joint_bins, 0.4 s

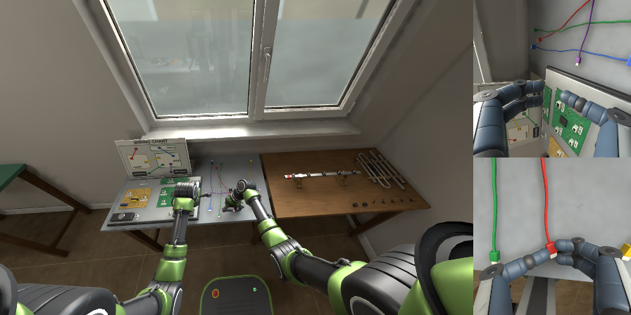R joints -17 13 73 40 -84 90, 505 -16 763, 0 0 -100, 23 -97 0, 6, tips 0 -11 127, 12 12 130, -12 12 130. L joints -7 0 107 -1 -97 6, 582 174 896, 76 -1 -64, -64 1 -76, 22, tips 0 20 129, 12 -19 131, -12 -19 131. Torso joints 664. Base. Camera 112 -5 1668, 67 -5 -74, -7 -100 0

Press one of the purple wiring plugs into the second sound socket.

129 130 138 122 111 128 0 128 127 129 128 127 128 128 128 128 128 128 128 128 128 128 45 128 128 128 128 128 128 128 128 128 128 128 128 128
